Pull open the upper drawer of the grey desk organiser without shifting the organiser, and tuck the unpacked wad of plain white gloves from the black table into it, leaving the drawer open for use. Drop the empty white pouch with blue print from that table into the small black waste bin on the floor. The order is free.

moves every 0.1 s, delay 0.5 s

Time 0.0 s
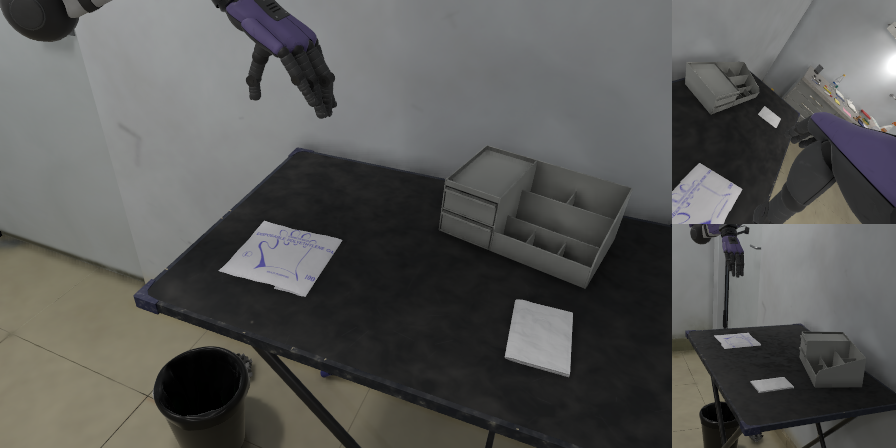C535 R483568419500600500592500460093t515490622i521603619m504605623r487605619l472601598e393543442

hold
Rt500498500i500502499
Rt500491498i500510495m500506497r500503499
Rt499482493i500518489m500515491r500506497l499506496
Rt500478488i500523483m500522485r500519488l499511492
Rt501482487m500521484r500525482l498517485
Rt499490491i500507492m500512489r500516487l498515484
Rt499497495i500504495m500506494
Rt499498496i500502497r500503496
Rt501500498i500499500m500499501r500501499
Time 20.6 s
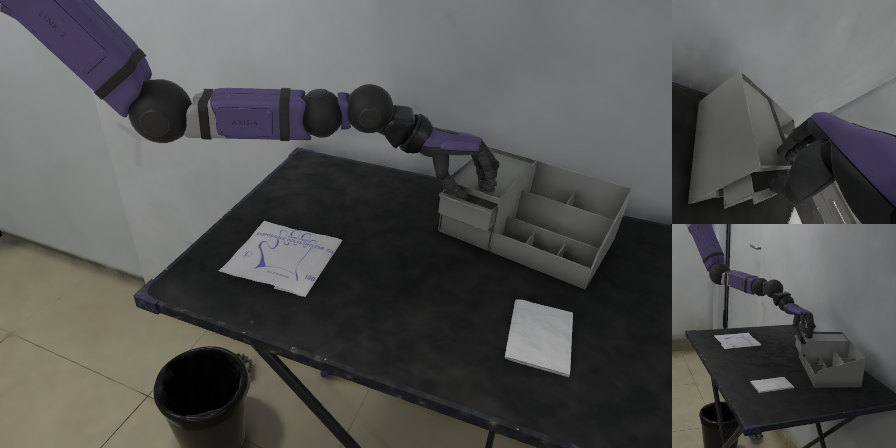C535 R557620444541589479590464524025t515528622i521567623m504568623r487568620l473570608e428584443

R499504500
R499504500
R499500500t499498500
Ri501501500
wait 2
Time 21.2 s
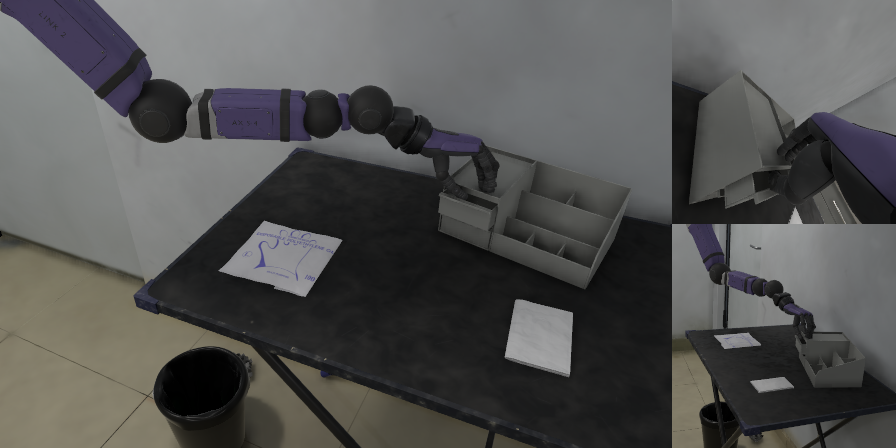C535 R557620445541589479590464524025t515528622i521567623m504568623r487568620l473570608e428583443

Rt499497500
hold
hold
R499502500i500502500
R498503500t500504500i499499500m500499500
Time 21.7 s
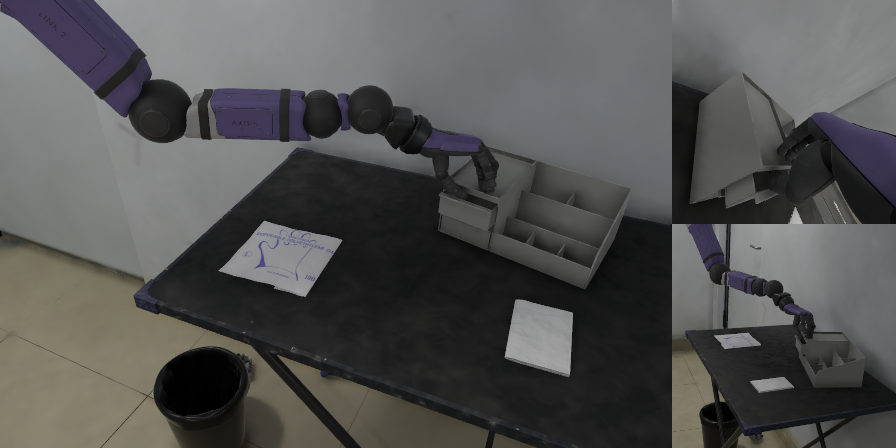C535 R557620445541589479590464524025t515528621i521568623m504568623r487568620l473570608e428584443

R498505500
R498505500t501504500m500499500
Rt501503499i500496499
Rm500498499r500494500l500494500
Rm500498500
Rt500501500i500497500
hold
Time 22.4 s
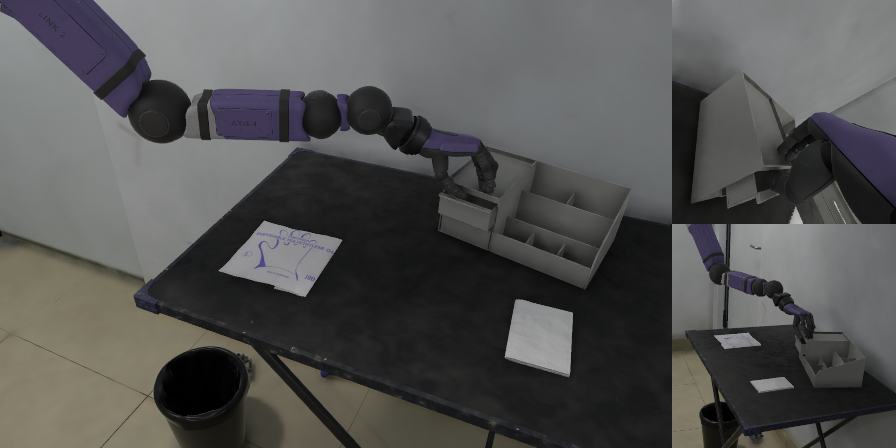C535 R557620445541589479590464524024t515530621i521570623m504567623r487568620l473570608e427584443

hold
R494505497498495508500t501500500m500501500
R489506494496491514500t500492502i501505500m500509501r500508502l499508500
R487506490495487516500t500476503i501519499m500523502r500520504l498524497
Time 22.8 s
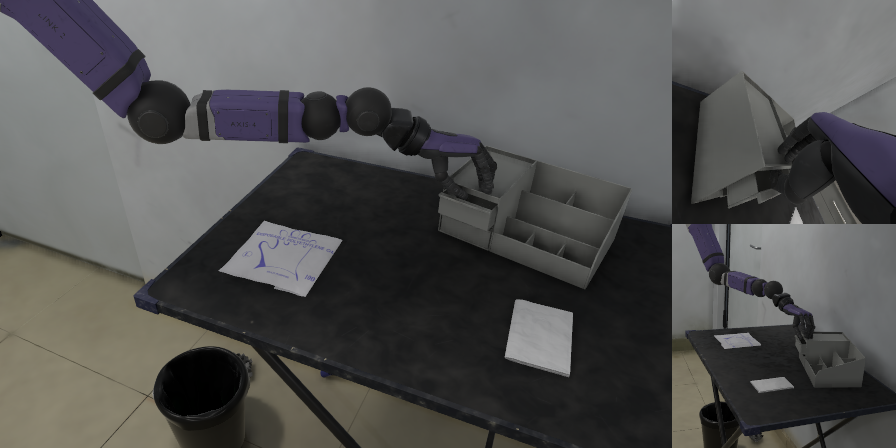C535 R557621445541589479590464524022t515531621i520570623m504565622r487563620l472565608e427584443

R485508489495486515500t500465502i501527497m500530502r499533502l499530494
R486508488495486512500t500464498i501524495m500530499r500528499l499524493
R489508489496488510500t500471496i501519495m500522498r501521496l502513495
R493507492t501479495i501512496m501516497r501515495l501508496
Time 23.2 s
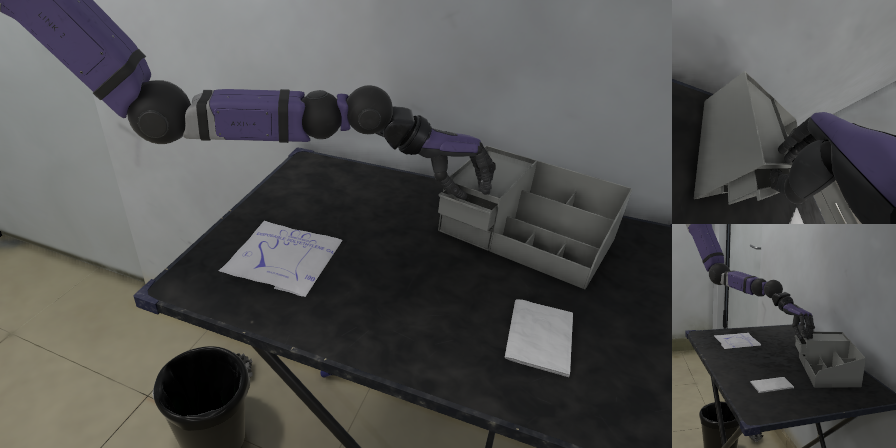C535 R555620444536591479591471530025t516530621i520574623m504567623r487565620l472566608e428583442

R496505496499497504500t502486495m502509497r500508498l501506497
Rt499492496i501502499r500503499
Rt498496498i501499501m502501500
Rt498507502i501493503m501496501r500499500
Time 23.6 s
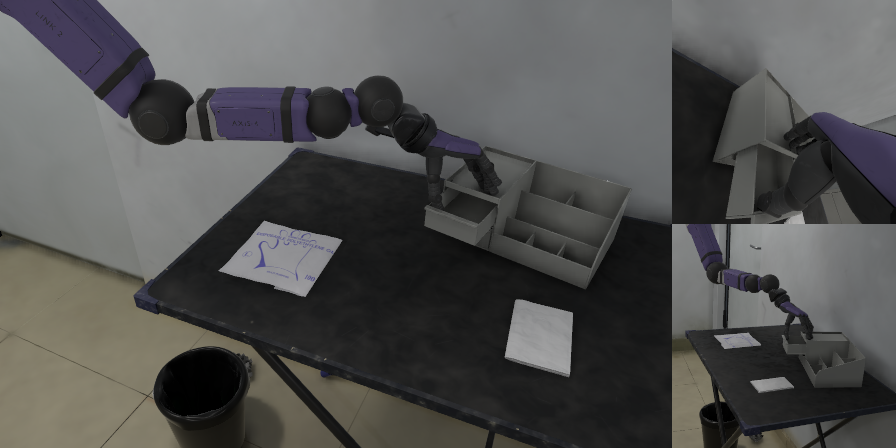C535 R551621440527594478587486547093t516493623i521604619m503602623r487599622l471596601e431581436

R499503501t499519504i500487504m500491502
Rt500530504i500483505m500488502
R497506498499498502500t500520503i500487504m500492501r500501500l500501499
R492512494499496503500t499495501i501501499m500504497r500507496l500506496
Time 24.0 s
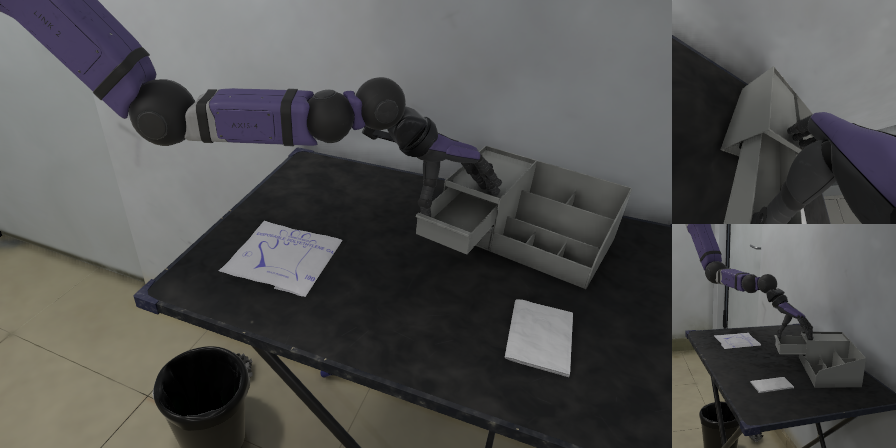C535 R550622438525594478586488549093t517482619i521611616m504611621r487606619l472602598e432581435

R490516490499495504500t499472494i501512493m501514492r500511494l499511491
R489517489498495504500t501467490i501513491m501511493r500511492l500509493
R492515492498496504500t502479492i502508493m501509495r500506495
Rt501488494i502503496m502506496r500505496l500505495
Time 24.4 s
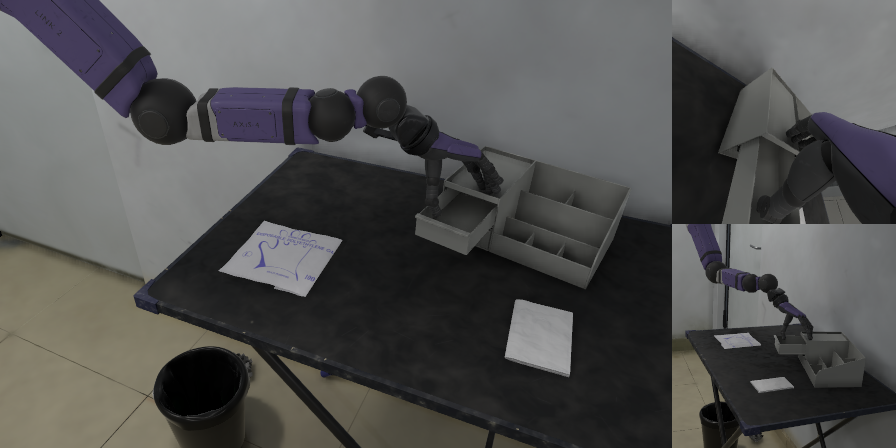C535 R550621439526594479586488550081t516507623i520604619m503604622r487606619l472602598e432580435

R497506499499499504500t496494496m502504498r500504497l499504496
R499499502t496494495i503498501m503501499r500503498
R500490503t498497497i502501499m502501499
R500481503t501504502i501499501m501498501
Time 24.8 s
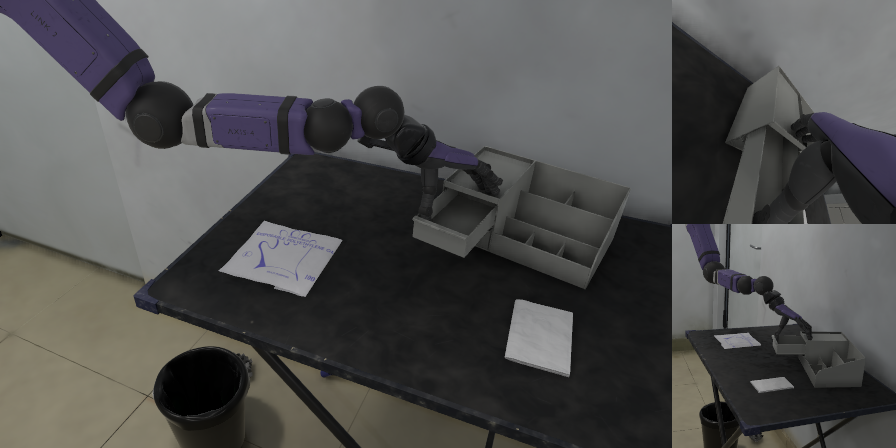C535 R548624435527594480582489556093t516478617i520621608m502620613r487618612l472612590e431581432

R501476501t502511506i499497502m500496502
R501475499t501516508i499494504m500495502
R500481500t500496498i500499502m500498502
Rt500495497i500501499m500501500
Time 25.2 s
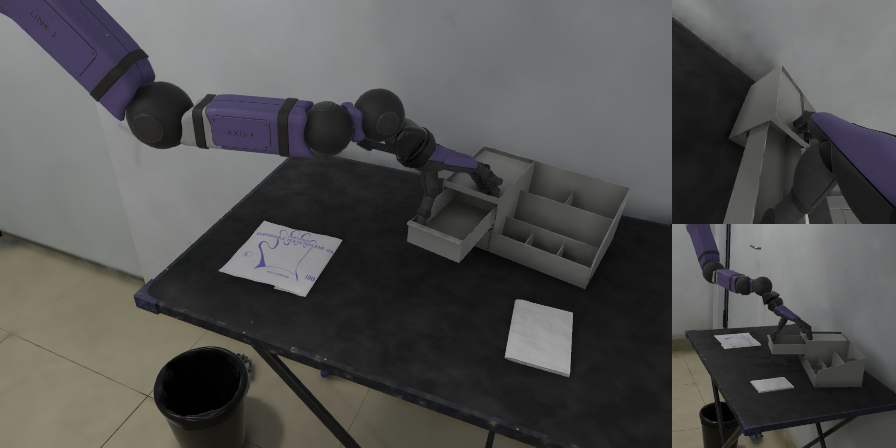C535 R547624436525595480582491556093t514472613i522623606m504624610r487621609l471616587e432580431

R500498500t500501500i500499500m500499500
Rt500495497i500499501m499500500
hold
R501498499t500496498i500499501m500498502r500496503l501497503
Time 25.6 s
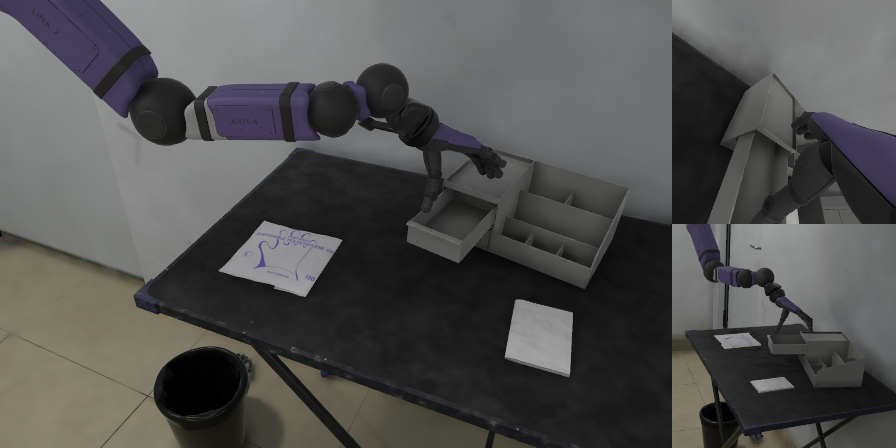C535 R548614436524595479582492557093t515483619i521619608m504620612r487621609l471616586e434578431

R503486493499501500500t500508504i500491507m500489508r500488508l501490509
R507473484499502500500t500512506i500488508l501490509
R512464472499503500500i500488507m500489507r500488507l500489508
R515464463498504500500t500505502i500487506m500488504r500489504l500490506
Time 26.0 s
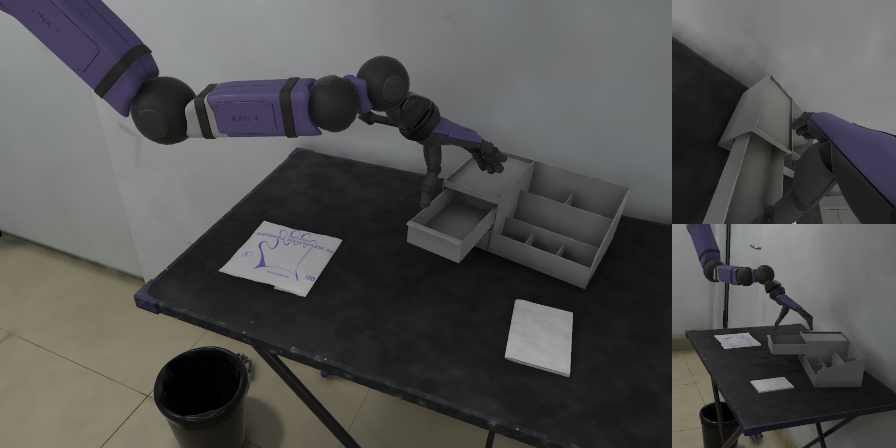C535 R548614436524595479582492557093t515476616i521619609m504621612r487621609l471616586e434578431

R517464459498504500500i500489504m500488502r500489502l500489506
R517465459498504500500t500502500i500491503m500490501r500489501l500493504
R517464458498505500500t500507501i500494502m500487500r500488500
R517464459497505500500t500511501m500487500r500488500
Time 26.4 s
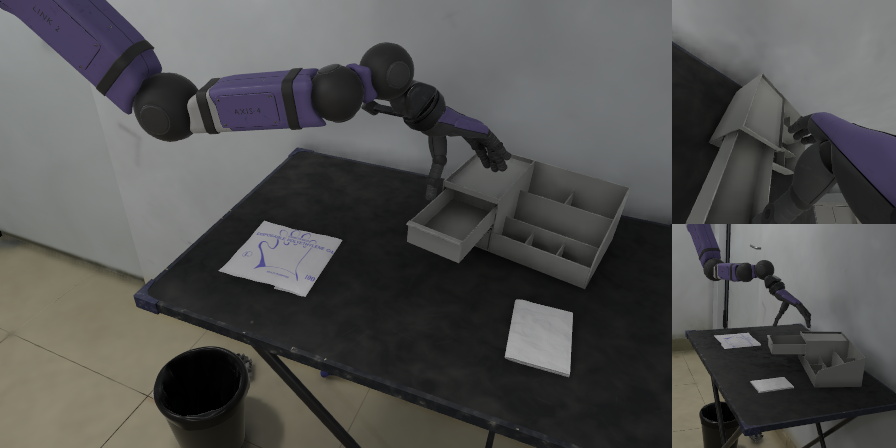C535 R550605430523595477583493555093t515485620i521608616m504610620r487609617l472605596e438574428

R517464459497505500500t500510501m500487500r500489500l501495502
R517464459497504500500t500510500i500498500m500488500r500489500l501492503
R517464458498504499500t500512500i500492501m500490500r500489500l501492503
R516465460498504499500t500512500i500486501m500495500r500495500l500492503
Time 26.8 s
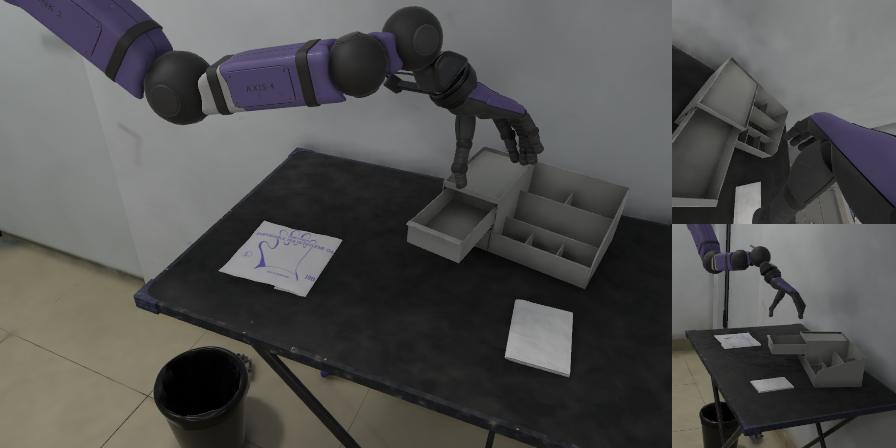C535 R557591414522594473586494550091t515489621i521596621m504595623r487595620l472595602e446563420

R514470466498504500500t500511500i500487501m500497500r500496500l500492502
R511477475498503500500t500509500i500490501l500496501
R506488486t500508500i500494500l500497501
Rt500500499i500496500m500499500l500497501
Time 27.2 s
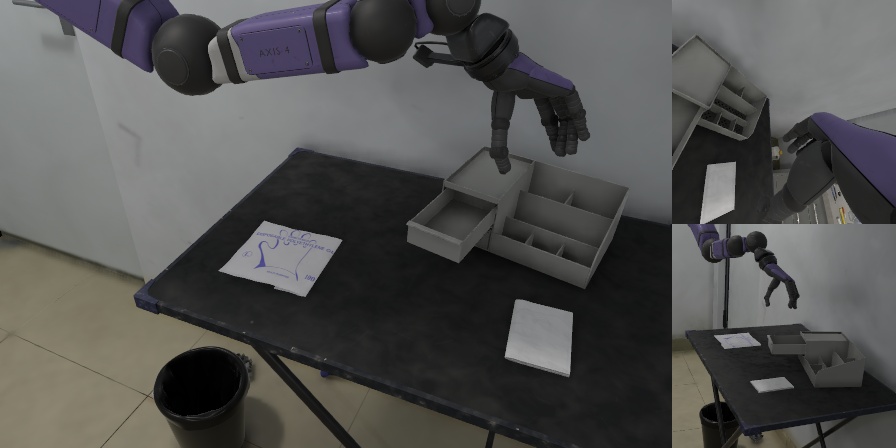C535 R564576397520593469589496545068t515503622i521592622m504579623r488580620l472588604e453548413

Rt501510498i500491499m500495499
R500500501t500501500i500499500m500500501
Rm500501500
Rt499498501
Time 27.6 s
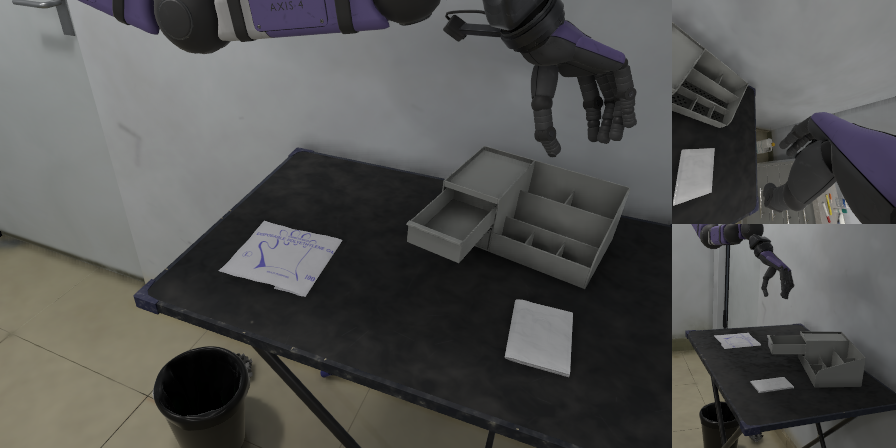C535 R568567386519592466591496541047t515515622i521578623m504577623r488577620l472582606e457536408

R500503500t500506499i500497500m500498500
R500507500t500501500i500501500m500501500e500507500
R500513500m500501500e500514500
R500518500e500519500
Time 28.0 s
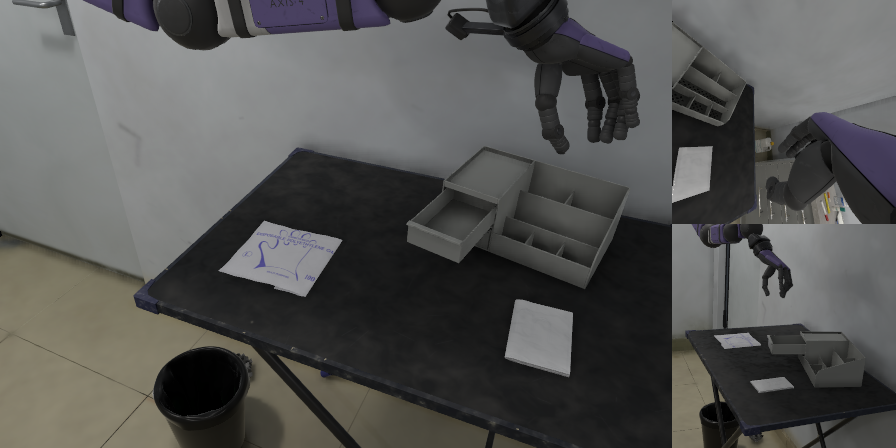C535 R568567386519592466591496541041t515519622i521574623m504575623r488577620l472579607e457536408

R500522500e500521500
R500526500e499524501
R500527500e499525501
R500525500e500524500
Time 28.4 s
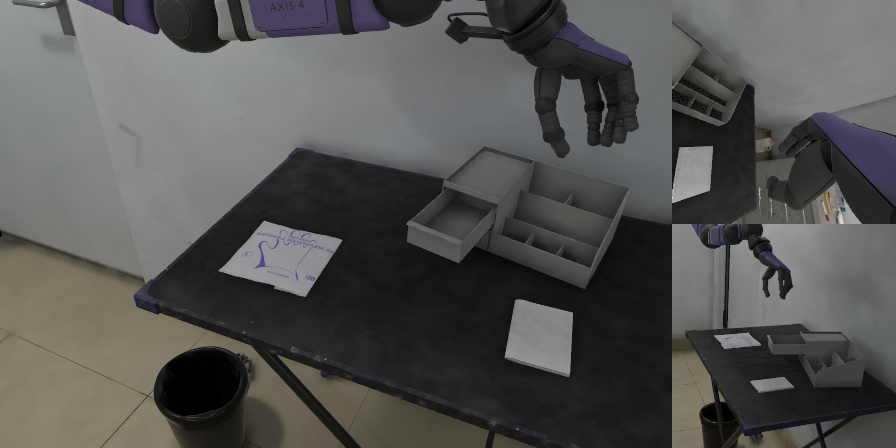C535 R568570386519592466591496541040t515520622i521575623m504576623r488577620l472579607e457539408

R500523500e500523500
R500521500e500522500
R500523500e500523500
R500524500e500524500
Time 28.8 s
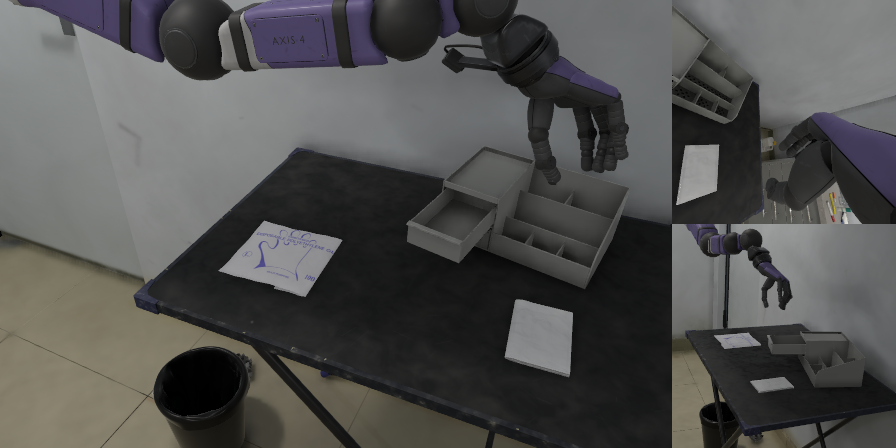C535 R568580386519592466591496541042t515519622i521576623m504576623r488577620l472579607e457548409

R500523500e500523500
R500522500e500523500
R500523500e500523500
R500523500e500522500
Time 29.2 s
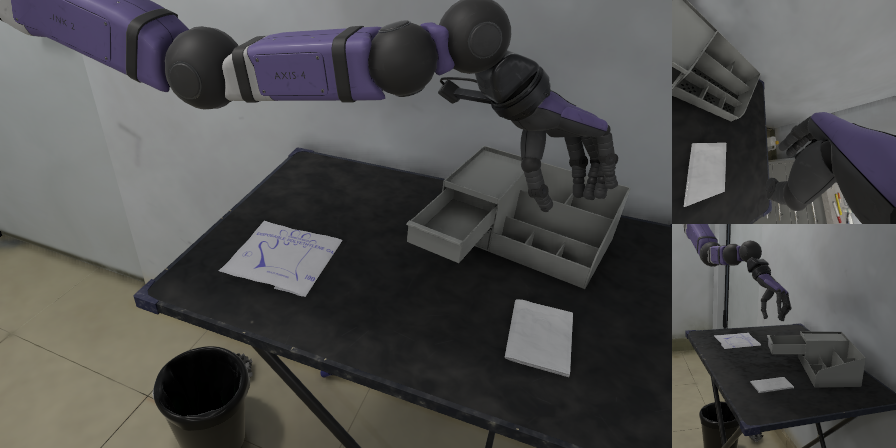C535 R568589386519592466591496541042t515519622i521576623m504576623r488577620l472579607e457557409

R500521500e500521500
R500521500e500522500
R500521500e500522500
R500522500e500522500
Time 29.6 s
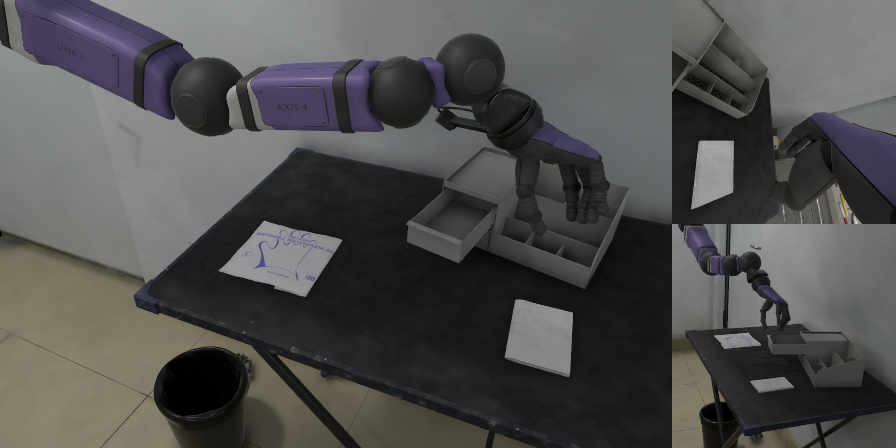C535 R568597386519592466591496541042t515519622i521576623m504576623r488577620l472579607e457564409

R500522500e500522500
R500521500e500521500
R500521500e500521500
R500521500e500521500
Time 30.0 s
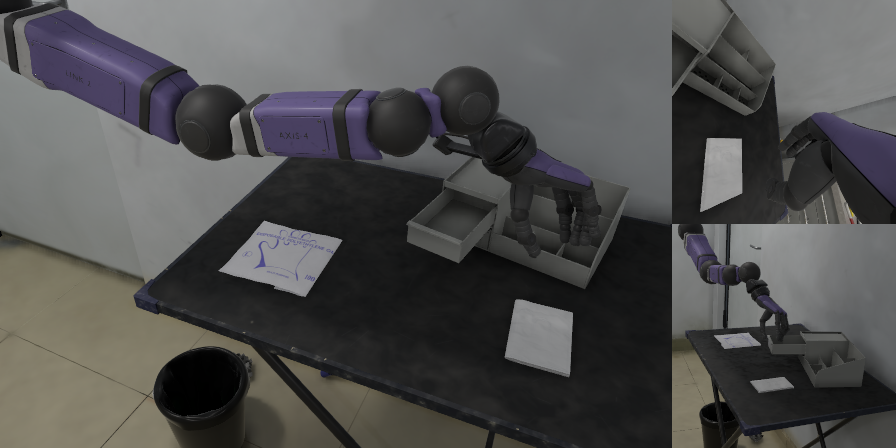C535 R568607386519592466591496541042t515519622i521576623m504576623r488577620l472579607e457575409

R500520500e500521500
R500521500e500521500
R500520500e500521500
R500517500e501519499
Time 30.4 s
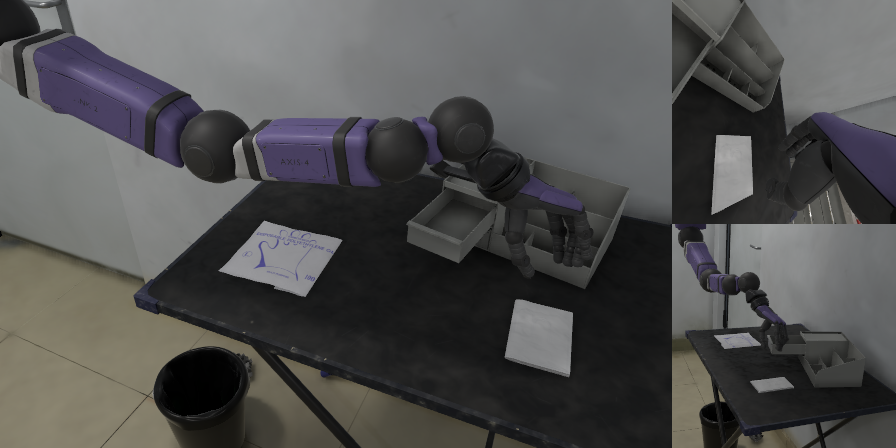C535 R568615386519592466591496541042t515519622i521576623m504576623r488577620l472579607e457584409

R500511500e501515499
R500506500
hold
R500501500
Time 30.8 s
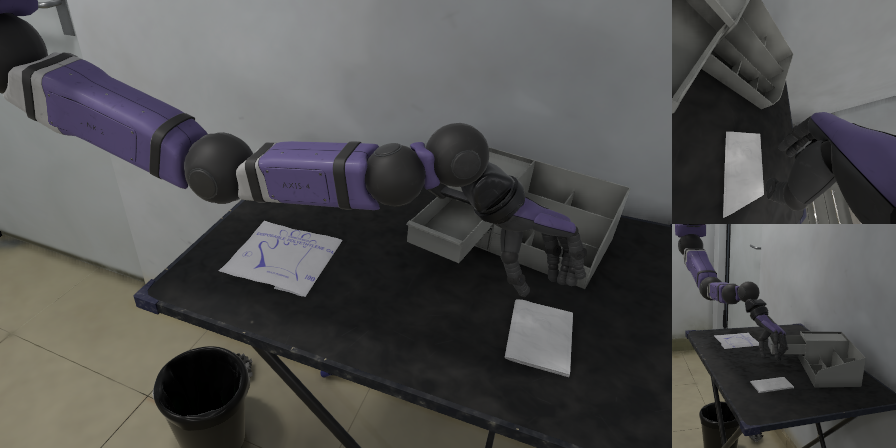C535 R568624386519592466591496541042t515519622i521576623m504576623r488577620l472579607e457592409

hold
hold
hold
R503514498t500498500i500502500m500502500r500502500l500502500
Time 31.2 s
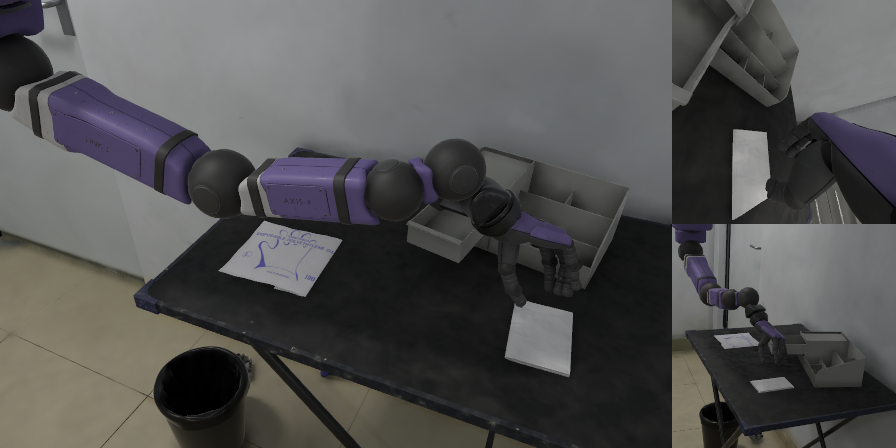C535 R568626386519592466591496541042t515519622i521576623m504576623r488577620l472579607e457596408

R504528496
R504535497t500498500
R502530498
R502523499
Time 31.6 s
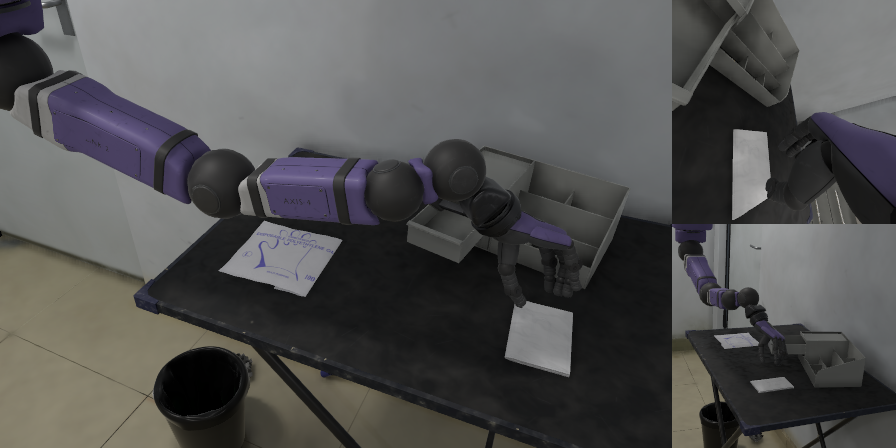C535 R568627386519592466591496541042t515519622i521576623m504576623r488577620l472579607e457596408

R500516500
R500508500
hold
hold
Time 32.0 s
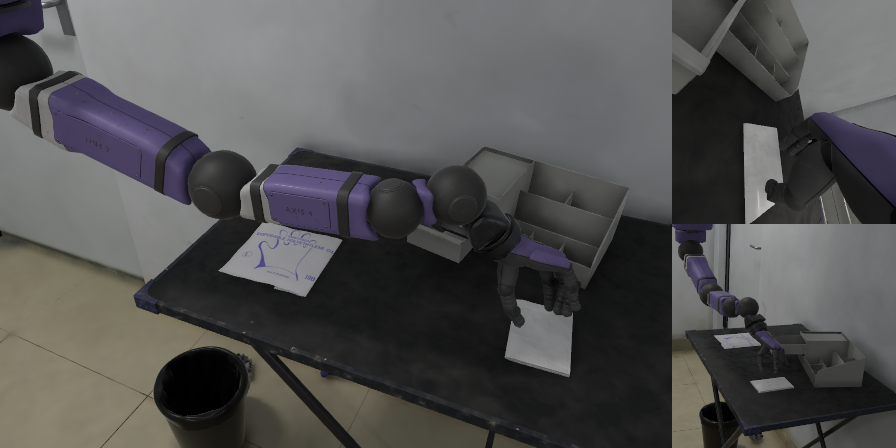C535 R570638385519592466591496541046t515517622i521578623m504578623r488578620l472580607e457597409

hold
hold
R500502500
R500504500
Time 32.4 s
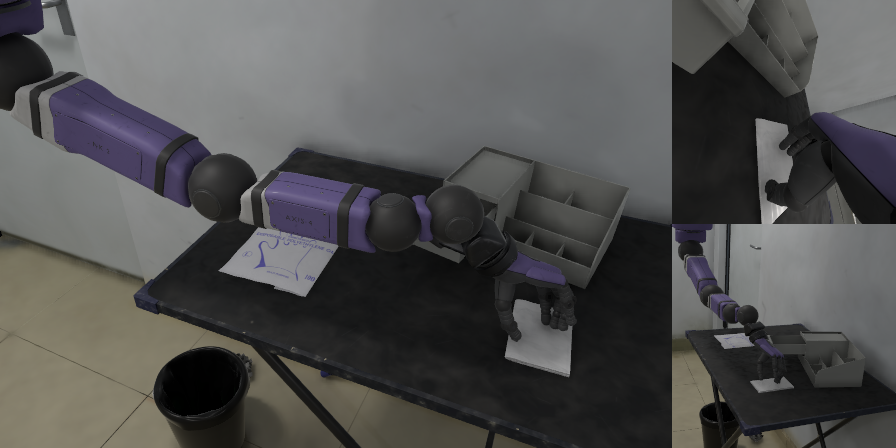C535 R570642385519592466591496541046t515517622i521578623m504578623r488578620l472580607e457598410

R500506500
R500507500
R500500500
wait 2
R499501500
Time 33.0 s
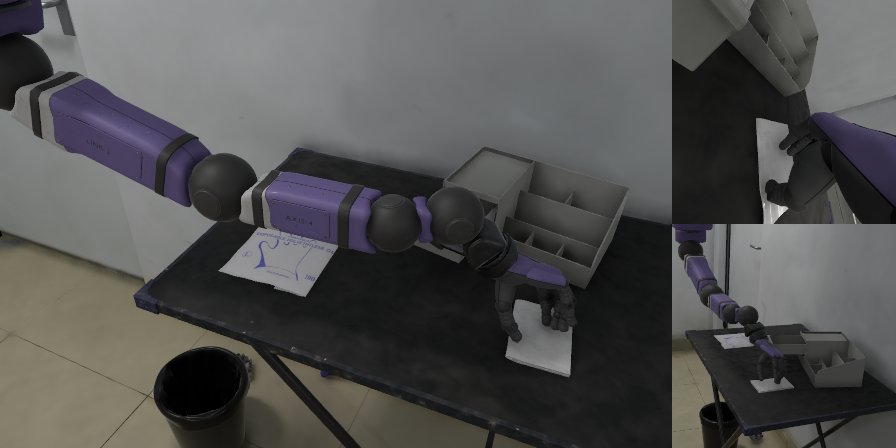C535 R570643385520592466591496541046t514517622i521578623m504578623r488578620l472580607e457599410

hold
hold
R500501500
R500503500t501499500
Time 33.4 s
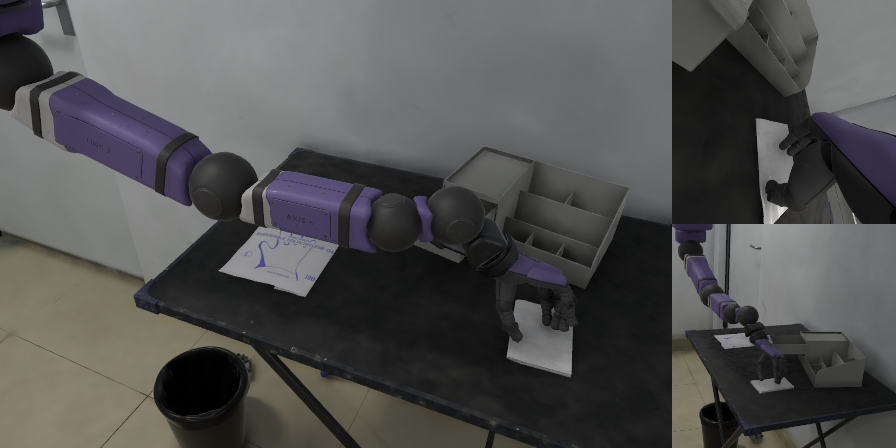C535 R570643385519592466591496541046t514517622i521578623m504578623r488578620l472580607e457598410

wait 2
Ri501500501
Rt502500501
hold
Rt501504500i500492499m500495500r500495500l500495501
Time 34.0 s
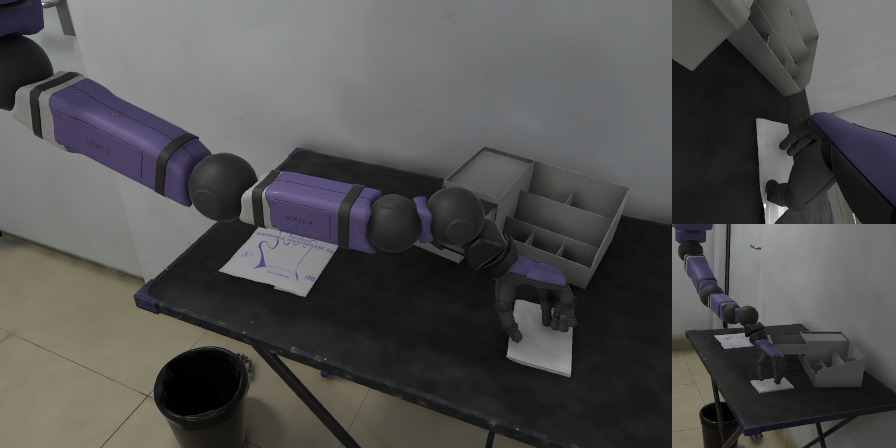C535 R570643385519592466591496541046t514517622i521578623m504578623r488578620l472580607e457598410

Rt500505500i500486499
Rr500494500l500495501
Rt501505500i500493500m500496500r500494500l500494500
Rt501505500i500494499m500496500r500494500
Rt501505500i500494499m500496500r500494500l500495500
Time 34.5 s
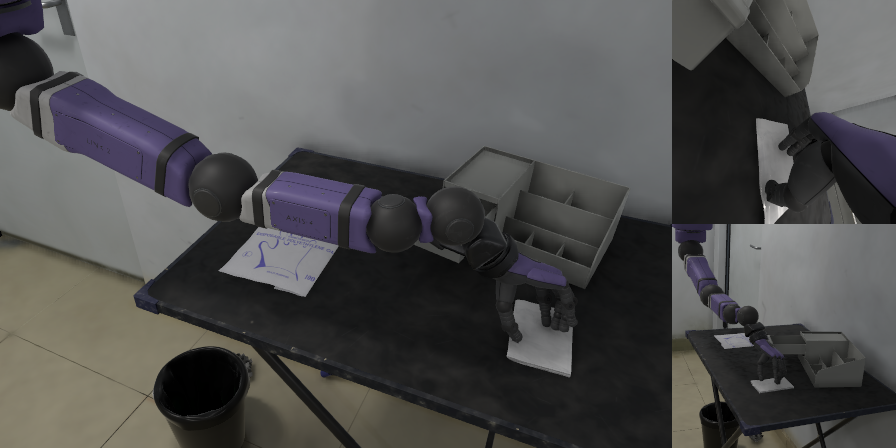C535 R570643385519592466591496541046t515517622i521577624m504578623r488578620l472580607e457598410

Rt501505500i500494499m500496500r500494500l500493500
Rt501506500i500497500m500496501r500494500
Rt501506500i500498500m500496501r500494500l500494500
Rt501506500i500497500m500495500r500494500l500496500
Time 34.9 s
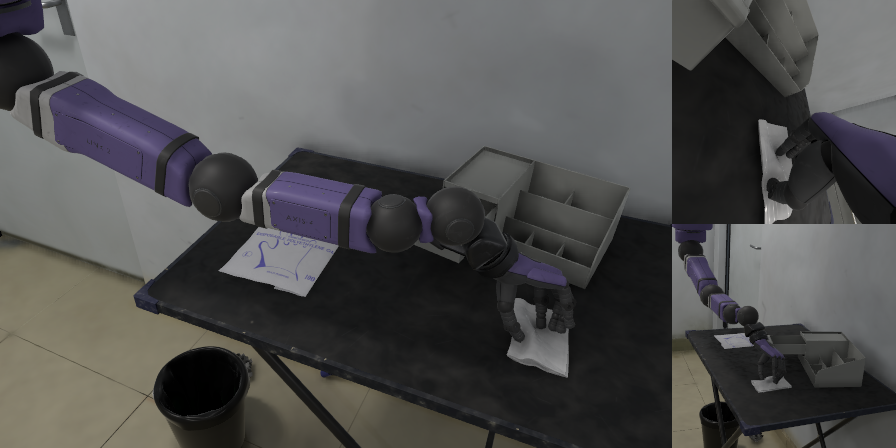C535 R570643385520592466591496541034t514520622i521566623m504573623r488572620l472574608e457598410

Rt501506500i500495499m500494500r500494500l500496500
Rt501507500m500494500r500494500l500496500
Rt501507500i500495499m500494500r500494500l501496500
Rt502507500i500495499m500494500r500494500l501496500
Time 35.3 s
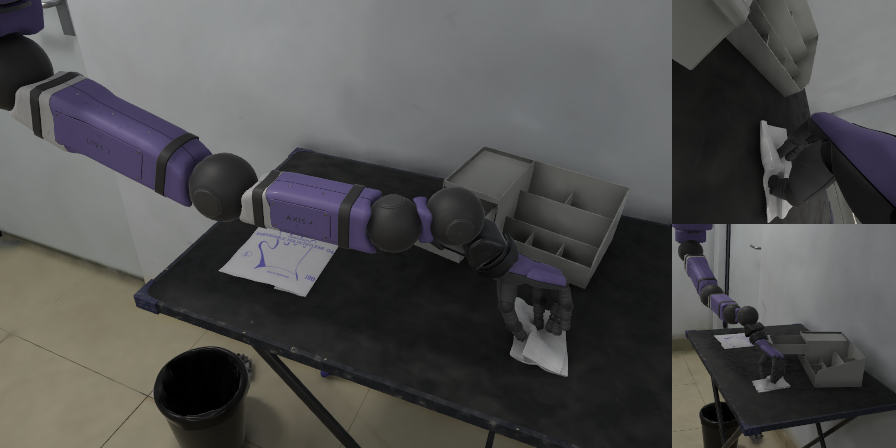C535 R570643385520592466591496541023t514526622i521561623m504567623r488563620l472565608e457598410

Rt502507500m500494500r500494500l500495499
Rt502507499i500495498m500494499r500495500l500495499
Rt502503499m500493499
Ri500496499m500493499l500500501
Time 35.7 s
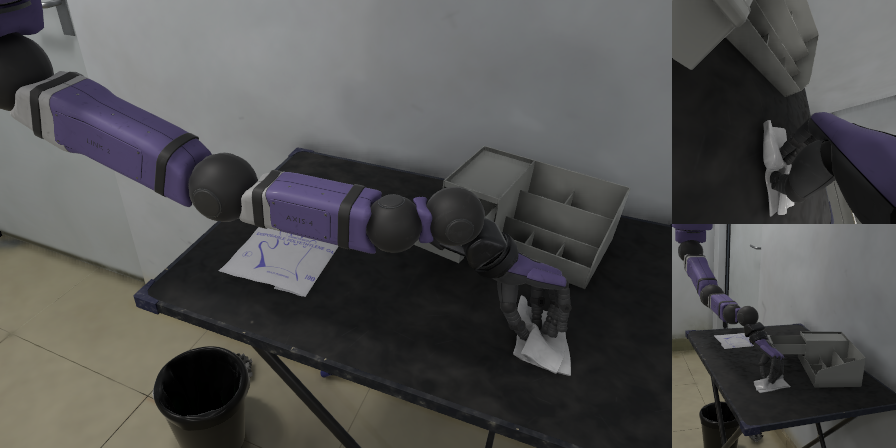C535 R570643385519592466591496541012t513532623i521557622m504560623r487555620l472560608e457598410

Ri500504501
Rm500495499l500500501
Ri500498499l500495499
hold
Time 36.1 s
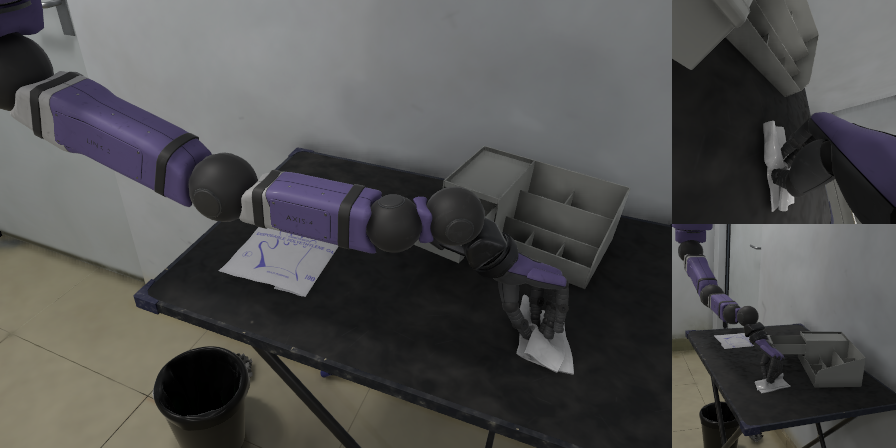C535 R570643385519592466591496541005t513535623i521555621m504554623r487549620l472554607e457598410

Ri500497499
Ri499504501
hold
hold
